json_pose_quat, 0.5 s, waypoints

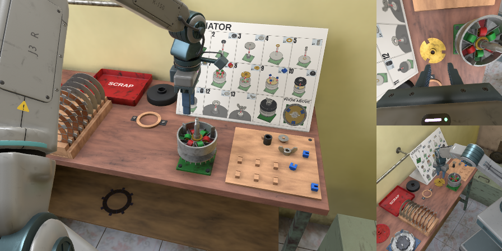R 607 162 104, -1 0 -100, -93 -36 1, 38. Camera 72 -212 578, 63 44 -64, 56 -83 -2
{"arm": {"position": [0.607, 0.162, 0.104], "rotation": [0.004, 0.825, -0.565, -0.002], "gripper": 0.038}}

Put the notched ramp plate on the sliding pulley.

{"arm": {"position": [0.631, 0.158, 0.042], "rotation": [-0.001, 0.820, -0.573, -0.002]}}
